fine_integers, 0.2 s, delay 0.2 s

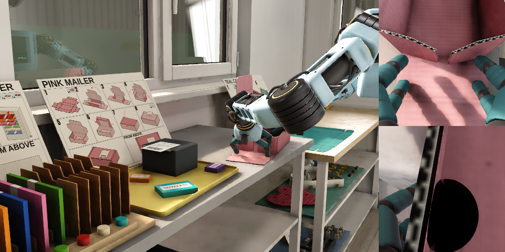R 487 -139 35, 80 6 -60, -18 97 -15, 30, tips 19 -23 131, 19 23 131, -19 23 131, -19 -23 131. L 418 102 29, 13 -69 -71, -98 -18 0, 79, tips 18 47 131, 19 -49 131, -19 -52 131, -19 49 131. Base. Camera -120 1266 344, 55 -81 -19, -83 -56 0
48677,-13923,3530,-2801,21920,-626,2996,1898,-2330,13086,1857,2286,13070,-1857,2303,13074,-1857,-2298,13081,41770,10154,2882,19415,-16164,7963,7948,1837,4707,13129,1857,-4861,13139,-1857,-5168,13105,-1857,4929,13112,0,0,0

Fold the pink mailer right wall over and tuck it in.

48318,-14049,4303,-2419,22470,12,2198,1896,-2043,13159,1857,2052,13136,-1857,2025,13146,-1857,-2056,13179,41323,13084,6537,19433,-16144,7992,4724,1838,3143,13122,1857,-3155,13135,-1857,-3157,13121,-1857,3232,13123,3,5,1
